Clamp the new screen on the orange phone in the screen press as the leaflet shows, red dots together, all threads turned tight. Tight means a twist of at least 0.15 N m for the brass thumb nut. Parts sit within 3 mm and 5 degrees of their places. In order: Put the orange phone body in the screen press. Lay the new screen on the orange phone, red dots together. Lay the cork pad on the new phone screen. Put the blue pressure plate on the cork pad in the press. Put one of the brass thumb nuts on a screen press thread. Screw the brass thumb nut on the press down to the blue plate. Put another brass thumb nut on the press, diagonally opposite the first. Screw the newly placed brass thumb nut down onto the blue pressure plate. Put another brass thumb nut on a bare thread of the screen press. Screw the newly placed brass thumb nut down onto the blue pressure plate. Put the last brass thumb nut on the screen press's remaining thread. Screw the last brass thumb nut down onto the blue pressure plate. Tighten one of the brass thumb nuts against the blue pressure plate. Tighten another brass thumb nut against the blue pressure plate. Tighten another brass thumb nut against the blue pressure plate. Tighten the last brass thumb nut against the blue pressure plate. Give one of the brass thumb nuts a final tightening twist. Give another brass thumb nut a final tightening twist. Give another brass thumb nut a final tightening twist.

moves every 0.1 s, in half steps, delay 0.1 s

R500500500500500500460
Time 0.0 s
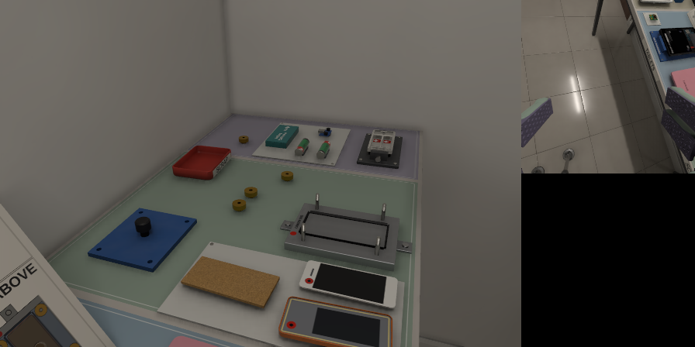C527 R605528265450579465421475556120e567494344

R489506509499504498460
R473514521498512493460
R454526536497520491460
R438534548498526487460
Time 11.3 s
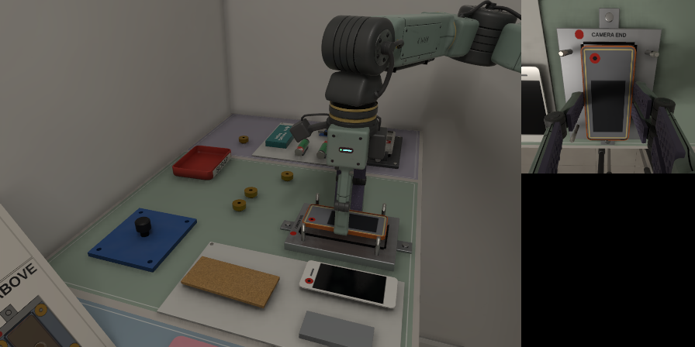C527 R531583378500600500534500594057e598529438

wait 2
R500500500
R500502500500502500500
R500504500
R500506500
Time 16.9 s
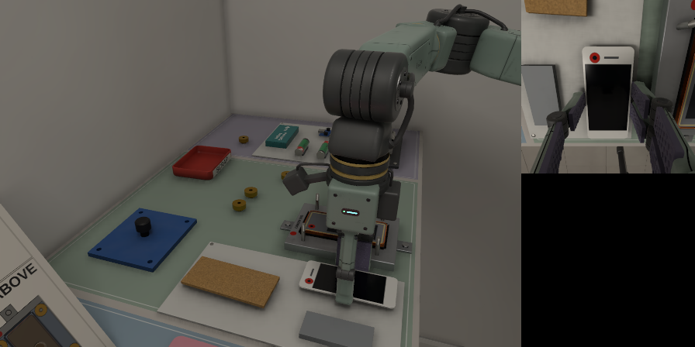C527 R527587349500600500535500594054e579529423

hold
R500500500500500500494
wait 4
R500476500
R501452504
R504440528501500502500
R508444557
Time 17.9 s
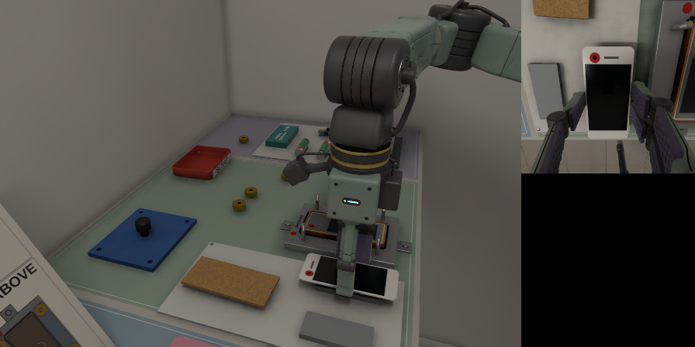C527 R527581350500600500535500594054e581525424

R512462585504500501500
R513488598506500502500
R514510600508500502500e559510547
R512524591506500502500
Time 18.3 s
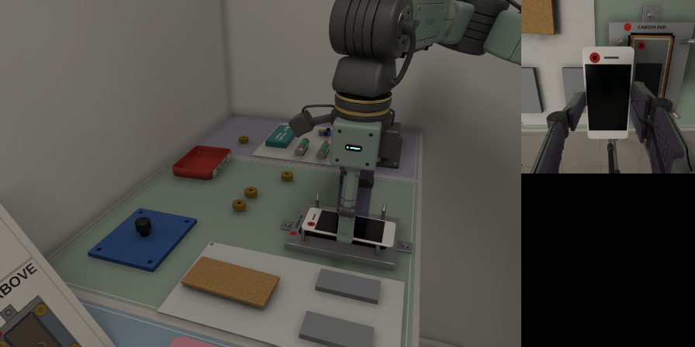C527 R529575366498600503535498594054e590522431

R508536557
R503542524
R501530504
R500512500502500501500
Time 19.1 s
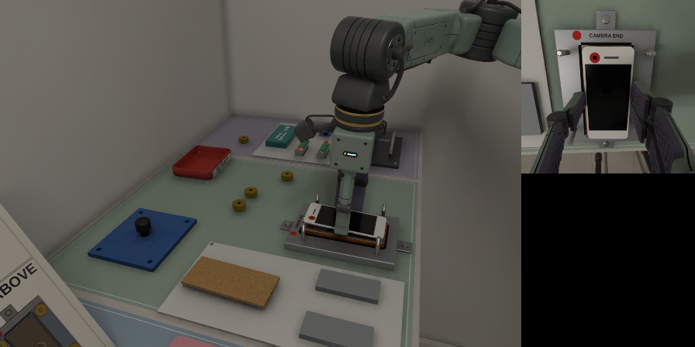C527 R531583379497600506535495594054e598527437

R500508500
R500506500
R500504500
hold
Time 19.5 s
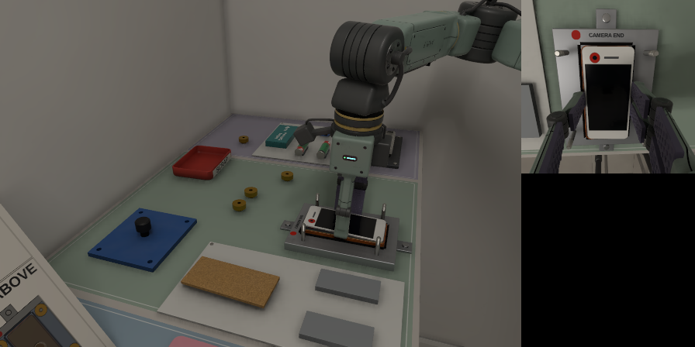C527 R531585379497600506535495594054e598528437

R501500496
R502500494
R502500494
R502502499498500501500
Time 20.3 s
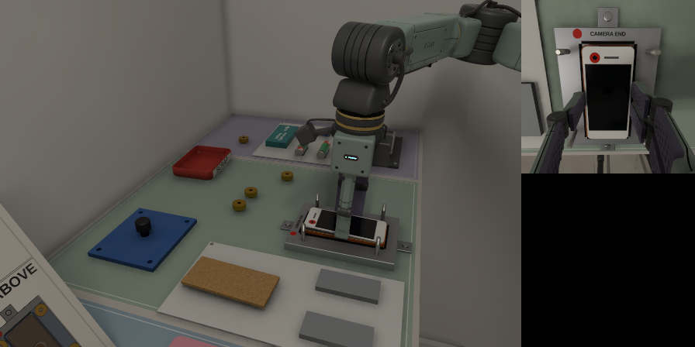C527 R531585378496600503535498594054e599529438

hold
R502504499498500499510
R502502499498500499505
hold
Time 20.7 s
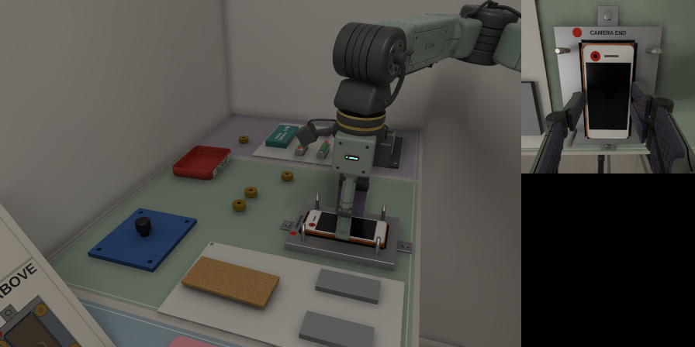C527 R531585378496600502535499594061e599529438

hold
hold
R498494501497500495500
R495490503496498493481
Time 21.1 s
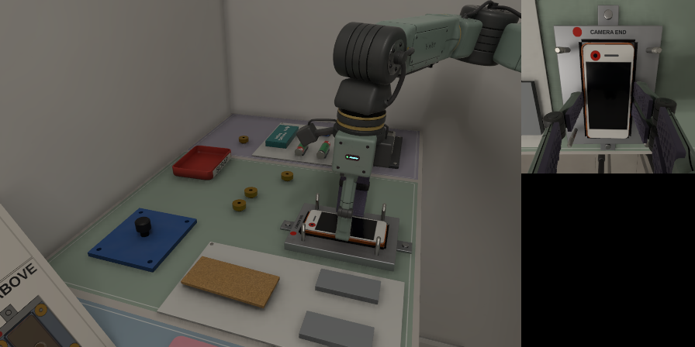C527 R531584378497600502535499594059e599529438

R498492501497498495500
R500496500499500498500
hold
hold
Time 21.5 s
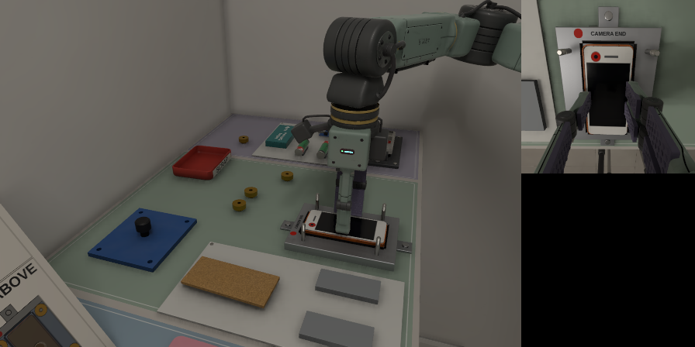C527 R531583378500600500534500594040e599529438

hold
R500502500
R500506500
R500510500
R500510500
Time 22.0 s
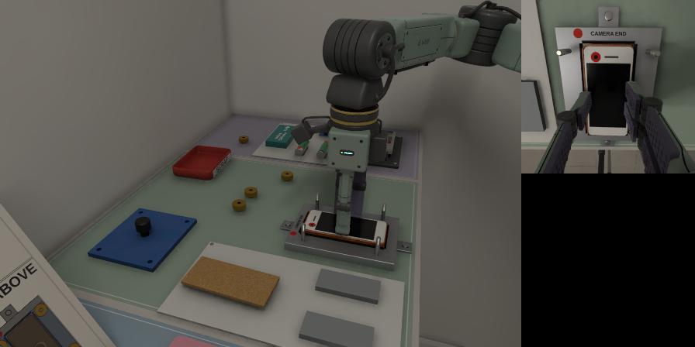C527 R531584378500600500534500594040e598529438

hold
R501506498
R499504496
hold
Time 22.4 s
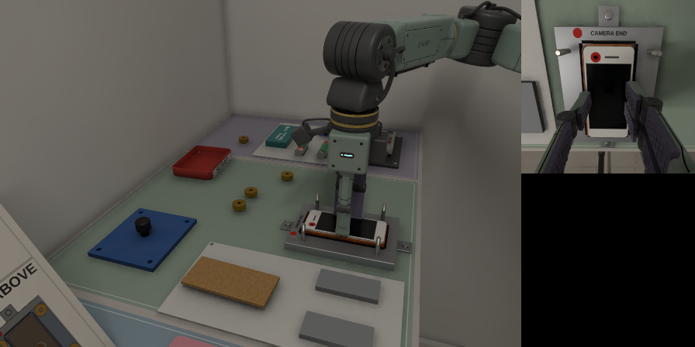C527 R531584378500600500534500594041e598529438

R501504496
R503506503
R505504506
R504504507
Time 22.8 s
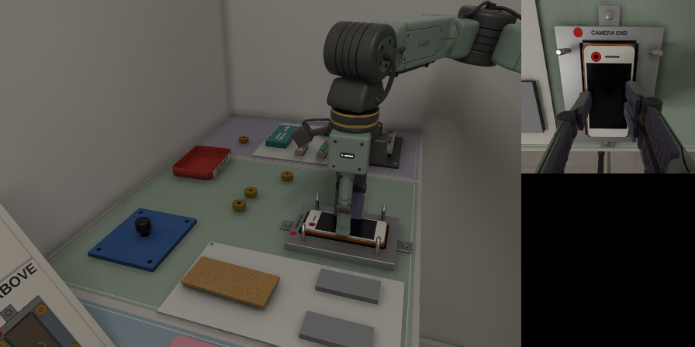C527 R531584378500600500534500594040e598529438

hold
R499500502
R500494500
R500492500
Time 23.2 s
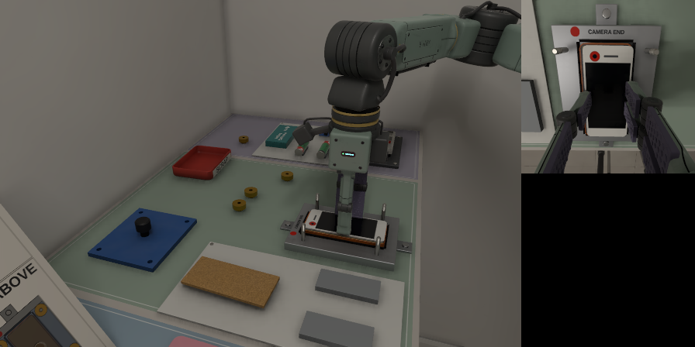C527 R531584379500600500534500594040e599529438

hold
hold
hold
R499506498
R497510497
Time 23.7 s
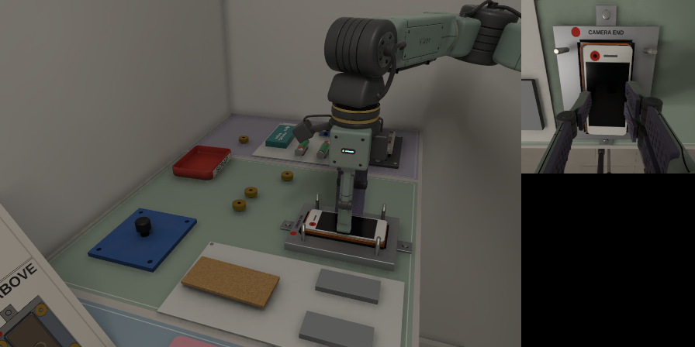C527 R531583379500600500534500594040e599529438

R497508497
R496504499
R497506497
R495506496
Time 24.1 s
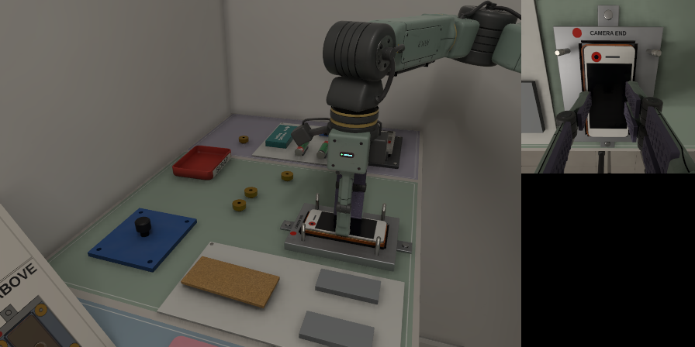C527 R531584378500600500535500594041e598529438

hold
hold
R501504498
R503504497500496500500
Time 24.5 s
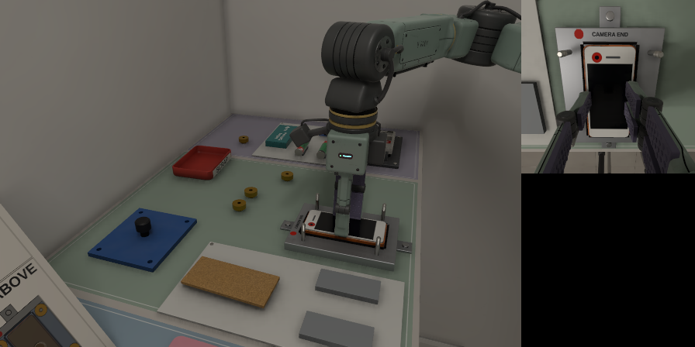C527 R530584378500600501535499594041e598529437

hold
R502504501
R498502506498504501500
R496502507498508499500
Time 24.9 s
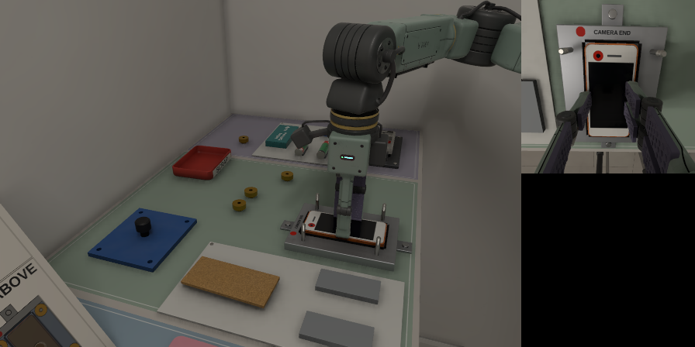C527 R531585378500600501533499594040e598529437

R494502507500506500500
R497502503
R499496502
R499490502
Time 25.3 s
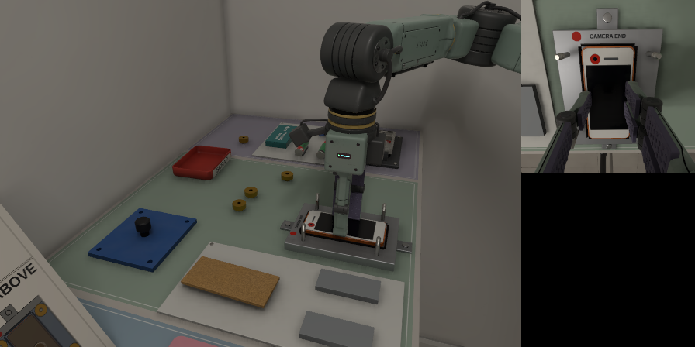C527 R530585379500600500536500593040e598529438

hold
hold
hold
R501478498
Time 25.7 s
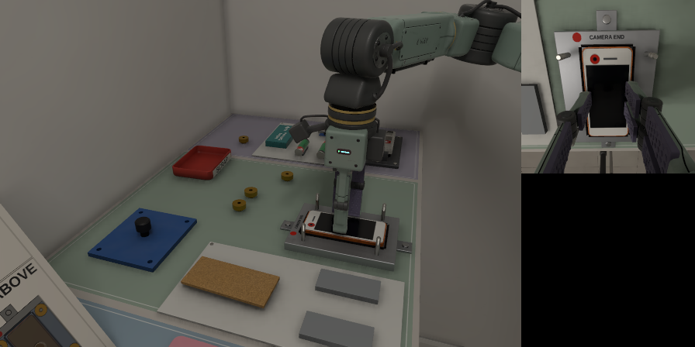C527 R530583379500600500536500593040e598529438

R493458494499500502528
R470458474503500509500
R445472454508502517500
R428488439510502522500
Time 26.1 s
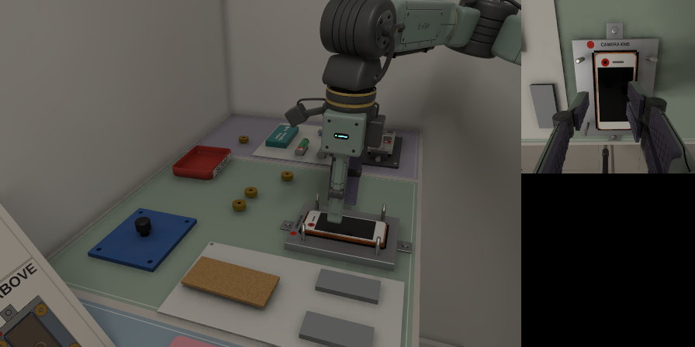C527 R524576374494600503537500593054e593524434

R423498435510502524500e438492450
R422504433509500526500
R422506433509500526500
R424506434509502526500
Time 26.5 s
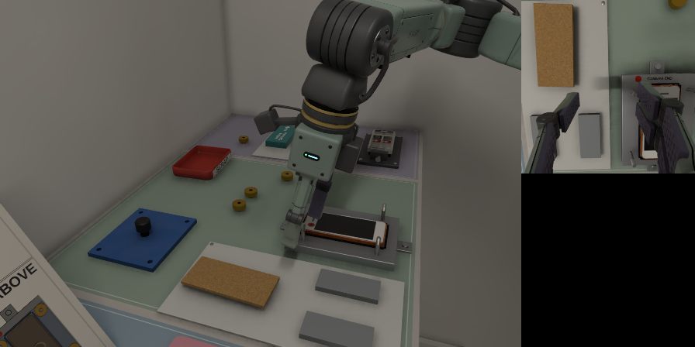C527 R508576360477597510537499593068e580522422

R426504439509502526500
R440504449508500521500
R458502465506500514500
R478500481502500509500
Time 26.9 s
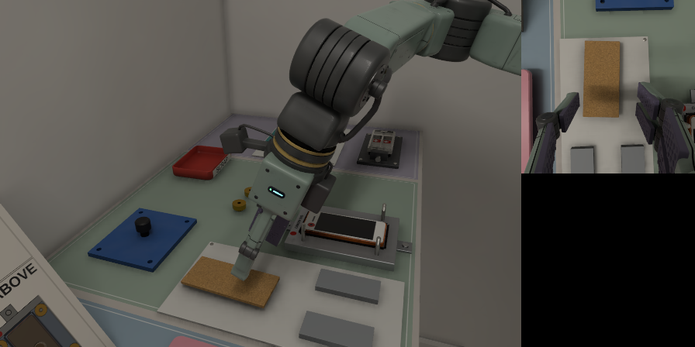C527 R495577349464592516538499592068e571521412

hold
R500502500
hold
hold
hold
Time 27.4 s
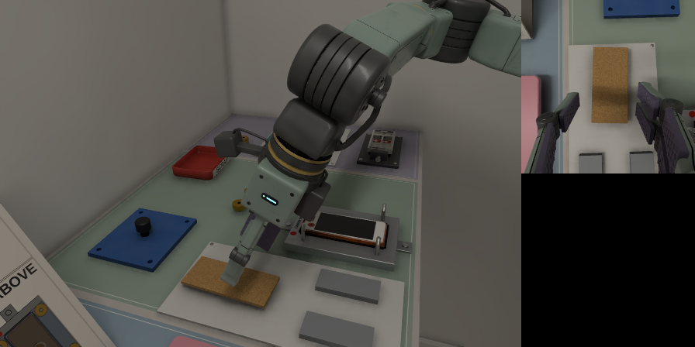C527 R494577348462591516538500592068e571521411

R495506503497500491500
R490512505493502481500
R485516508489502474500
R482520511486500469500
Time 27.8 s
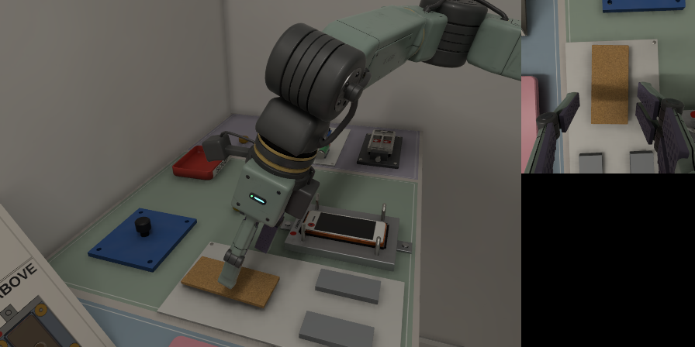C527 R492579349473596512539500592068e569523409

R480522511486500464500
R483524509485500466500
R486528506489500474500
R490532505494500484500
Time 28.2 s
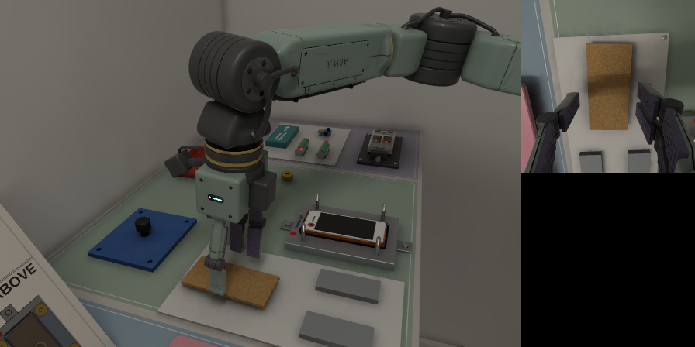C527 R489583351495600502539500592068e565528404

R495522503498500493500
R499508502
R499500502
hold
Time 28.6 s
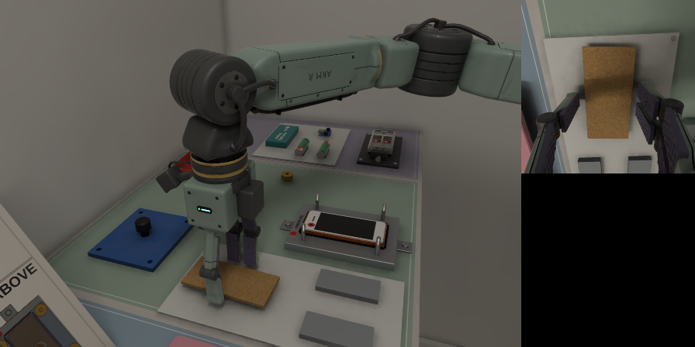C527 R488587351500600500539500592068e563531401

hold
R500500500500502500483
hold
R500500500500500500500
hold
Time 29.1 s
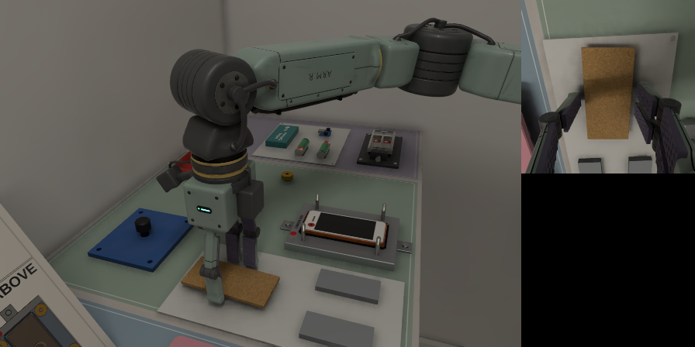C527 R488587352500600500540500592062e563531401

hold
hold
R500500500500500500494
hold
hold
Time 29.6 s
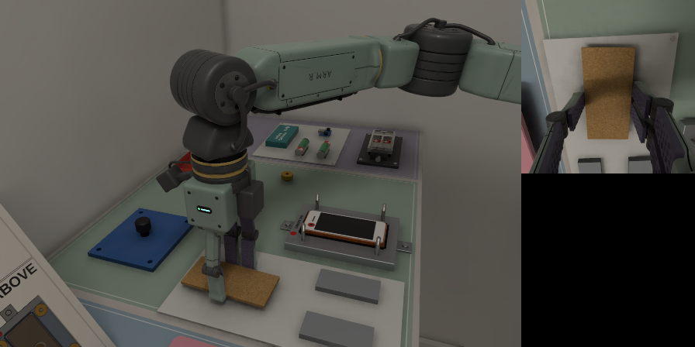C527 R488587352500600500539500592055e563531401

hold
hold
R500476500
R503454503
R523440513
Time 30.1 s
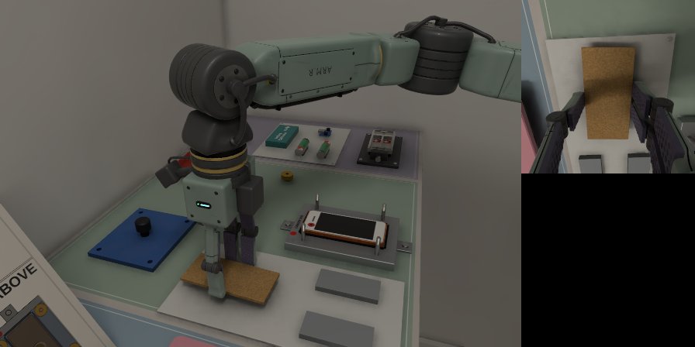C527 R488582352500600500539500592055e563529401

R546444528500498500500
R569462543
R583488552499498498500
R590500556499496498500
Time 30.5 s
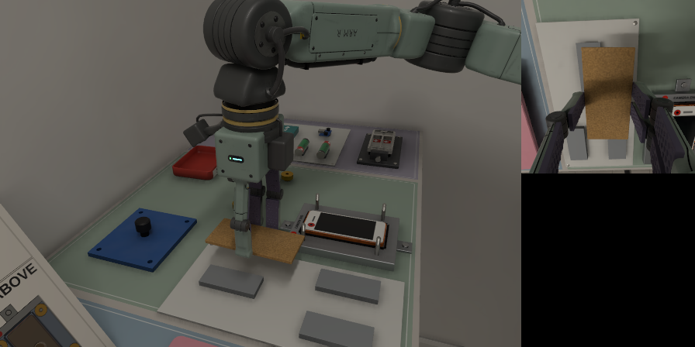C527 R501574360499600500538500592055e573524414

R589500558e568508579
R588500555501498498500
R590504556501498498500
R585514552501496498500
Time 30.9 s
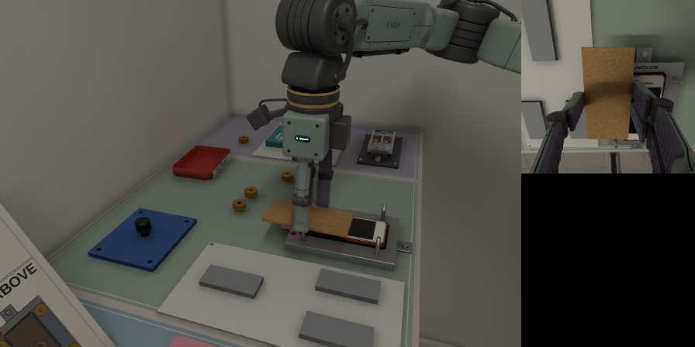C527 R520574372499600500536500593055e588525430

R576528548
R546540528
R519544512
R505530504
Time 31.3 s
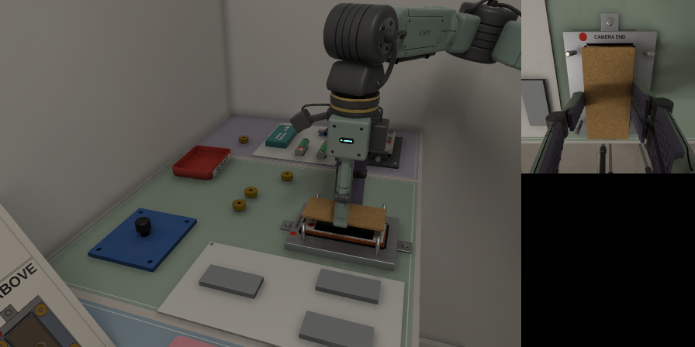C527 R530580378499600500535500594055e598528437

hold
hold
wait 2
R500502500500498500500
R500504500
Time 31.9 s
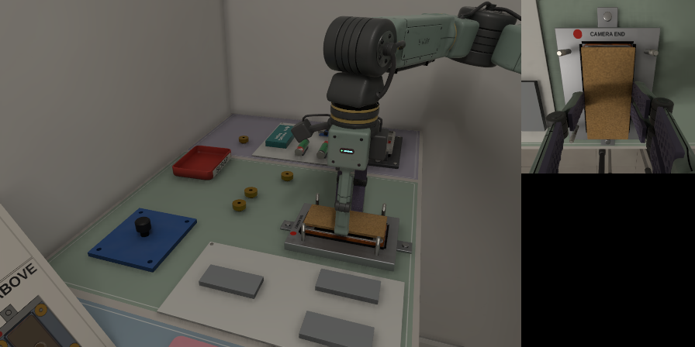C527 R531583379500600500535500594055e598530438

R500506500
R500506500
R500506500
R500506500
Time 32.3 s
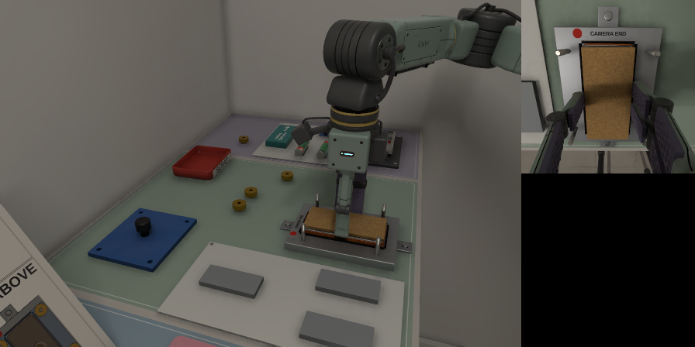C527 R531584379500600500534500594055e598530438

hold
R500500500
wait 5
R500500500500500500510
hold
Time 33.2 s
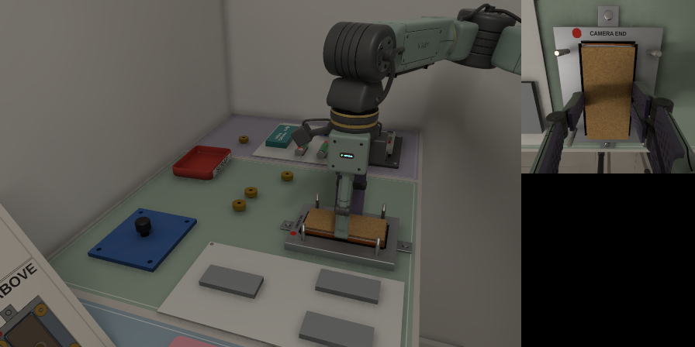C527 R531585379500600500534500594055e598531438

hold
hold
hold
R498484499
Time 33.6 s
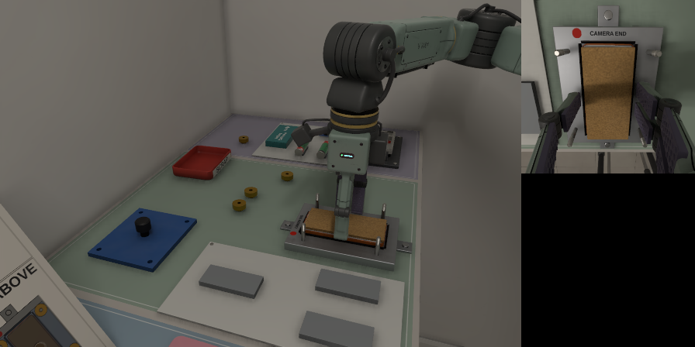C527 R531585379500600500534500594065e598531438

R496460499500500500476
R475450501497490503500
R443460504493478508500
R419476507492470512500
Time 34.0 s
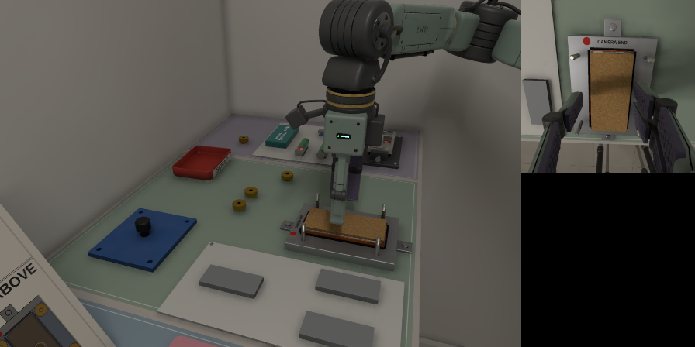C527 R527577379498600499529502596057e598528437

R410492507494468515500
R408500506495468515500
R408502506495466515500
R407500506497466518500
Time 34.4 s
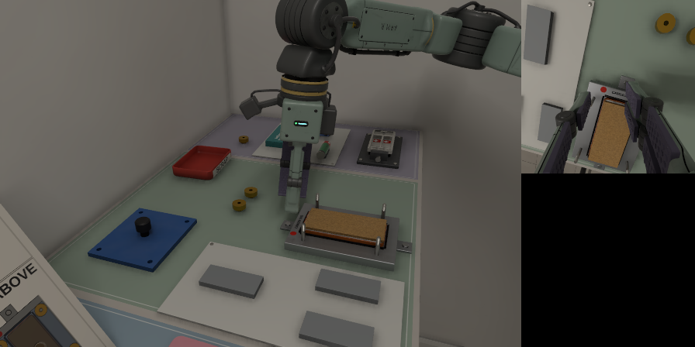C527 R506575380489599492502509600041e589530431

R407500506496466520500
R407502506496466520500
R408502506499468518500
R406500508500468521500
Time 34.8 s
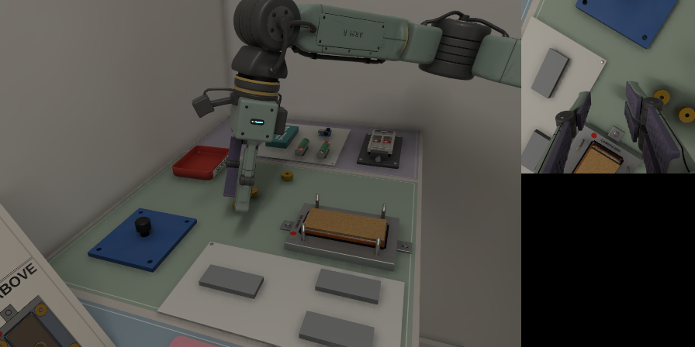C527 R488575381480597486480510597041e583533427

R404500507499466523500
R406502508500468521500
R408502506502470521500
R420500503503474520500
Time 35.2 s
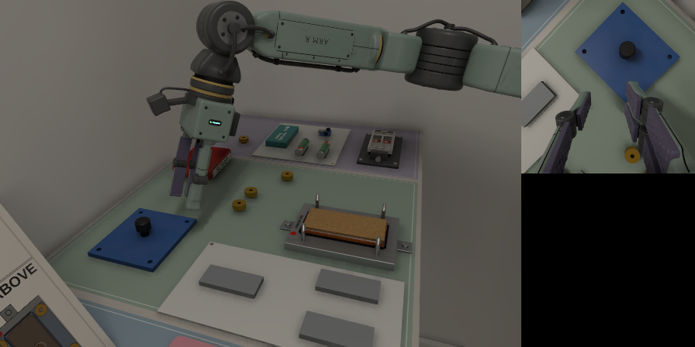C527 R469575383471594480456506590041e574535418

R436500504503478518500
R462500503503488511500
R482500503
R496500501
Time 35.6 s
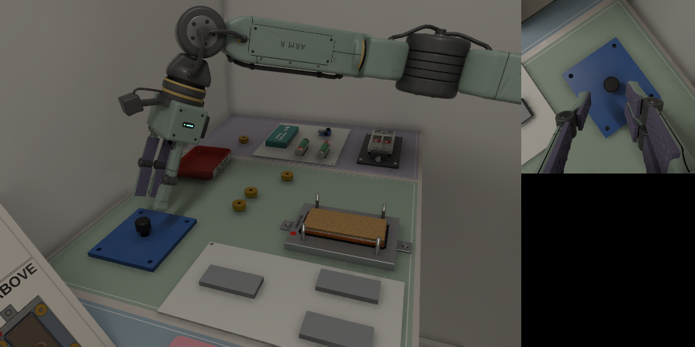C527 R457575384466591477444500583041e567535409

R500500500499500502500
hold
R496508499
R488522497
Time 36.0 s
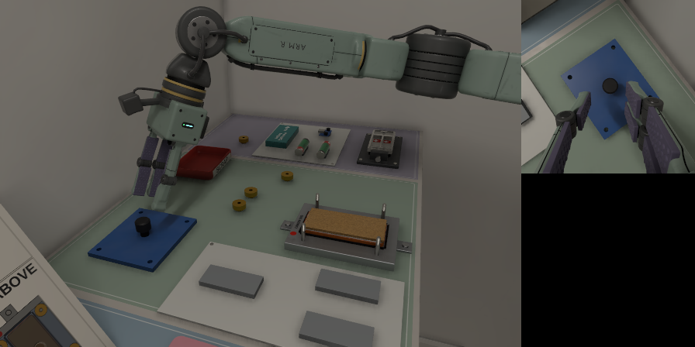C527 R457575384465591476444500583041e567536409

R483536493
R480542490
R482538490
R488530492
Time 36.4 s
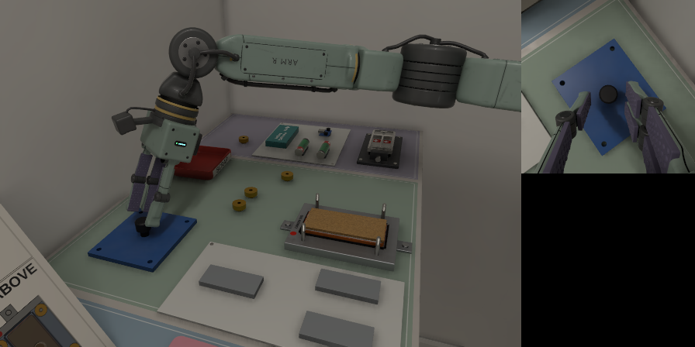C527 R454582382465591476444500583041e565538405

R495518496
R496508499
hold
hold
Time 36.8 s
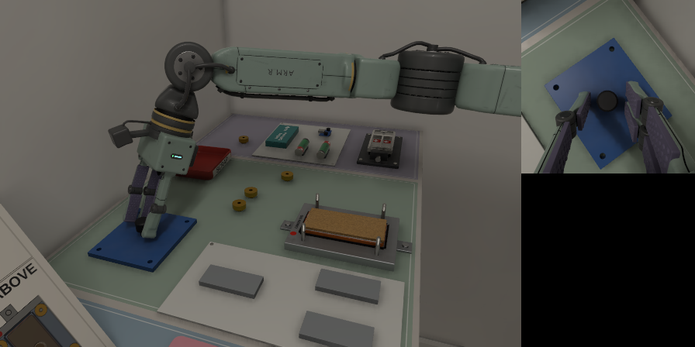C527 R452586381465591476444500583041e563540403

R500500500500500500470
hold
hold
hold
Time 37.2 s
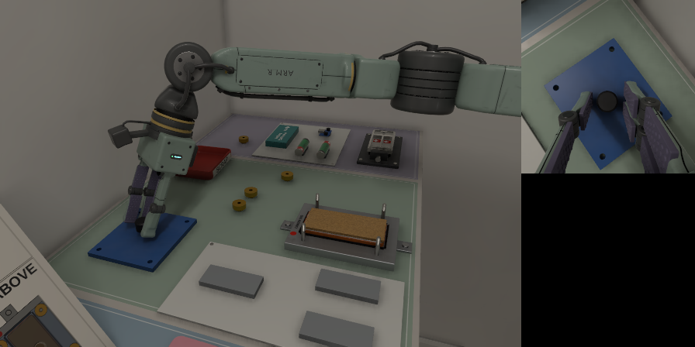C527 R452586381465591476444500583030e563540403

hold
hold
hold
hold
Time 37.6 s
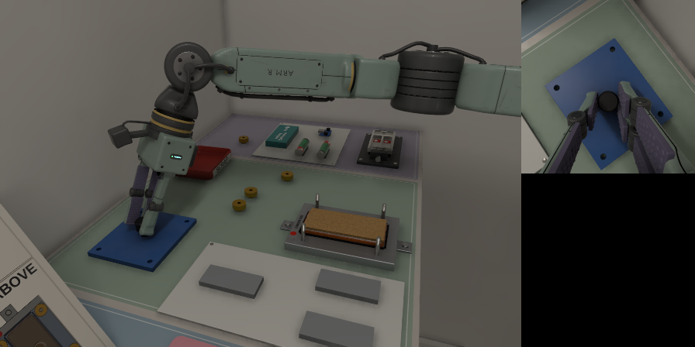C527 R452586381465591476444500583023e563540403

R500474500
R504448499
R520424497501510498500
R542420498502524494500
